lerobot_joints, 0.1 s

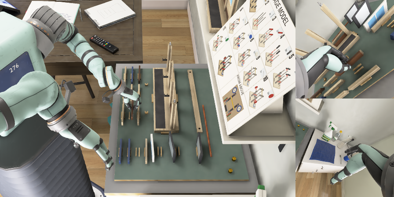R joints 120 55 -88 117 -124 91 -117, 430 -55 453, 0 0 -100, 100 0 0, 81, tips 13 -10 103, 18 89 104, 3 90 105. L joints -31 40 -9 131 21 -80 84, 244 372 64, 0 0 -100, -85 -53 0, 3, tips 13 -31 105, 18 -46 105, 4 -47 105. Torso joints 339. Base. Camera 746 -316 1106, -34 56 -76, 85 53 0
{"right_j1.pos": 120.3, "right_j2.pos": 54.6, "right_j3.pos": -88.4, "right_j4.pos": 117.0, "right_j5.pos": -124.2, "right_j6.pos": 91.4, "right_j7.pos": -116.7, "right_grip.pos": 100, "right_thumb_x.pos": 12.6, "right_thumb_y.pos": -10.3, "right_thumb_z.pos": 103.3, "right_index_x.pos": 17.8, "right_index_y.pos": 89.0, "right_index_z.pos": 104.3, "right_middle_x.pos": 3.4, "right_middle_y.pos": 89.6, "right_middle_z.pos": 105.3, "left_j1.pos": -30.8, "left_j2.pos": 40.4, "left_j3.pos": -8.5, "left_j4.pos": 131.4, "left_j5.pos": 20.6, "left_j6.pos": -79.6, "left_j7.pos": 84.1, "left_grip.pos": 4, "left_thumb_x.pos": 13.0, "left_thumb_y.pos": -31.2, "left_thumb_z.pos": 104.6, "left_index_x.pos": 18.2, "left_index_y.pos": -46.5, "left_index_z.pos": 105.5, "left_middle_x.pos": 3.5, "left_middle_y.pos": -47.1, "left_middle_z.pos": 105.4, "t1.pos": 339.3, "forward.pos": 0.0, "left.pos": 0.0, "turn_left.pos": 0.0}

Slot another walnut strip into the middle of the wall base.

{"right_j1.pos": 120.3, "right_j2.pos": 54.5, "right_j3.pos": -88.4, "right_j4.pos": 117.0, "right_j5.pos": -124.2, "right_j6.pos": 91.4, "right_j7.pos": -116.7, "right_grip.pos": 100, "right_thumb_x.pos": 12.6, "right_thumb_y.pos": -10.3, "right_thumb_z.pos": 103.3, "right_index_x.pos": 17.8, "right_index_y.pos": 89.0, "right_index_z.pos": 104.3, "right_middle_x.pos": 3.4, "right_middle_y.pos": 89.6, "right_middle_z.pos": 105.3, "left_j1.pos": -29.2, "left_j2.pos": 44.3, "left_j3.pos": -2.0, "left_j4.pos": 133.6, "left_j5.pos": 30.9, "left_j6.pos": -84.4, "left_j7.pos": 82.9, "left_grip.pos": 0, "left_thumb_x.pos": 14.6, "left_thumb_y.pos": -45.4, "left_thumb_z.pos": 99.5, "left_index_x.pos": 17.1, "left_index_y.pos": -38.1, "left_index_z.pos": 102.2, "left_middle_x.pos": 3.9, "left_middle_y.pos": -42.4, "left_middle_z.pos": 103.1, "t1.pos": 339.3, "forward.pos": 0.1, "left.pos": -0.1, "turn_left.pos": 0.0}
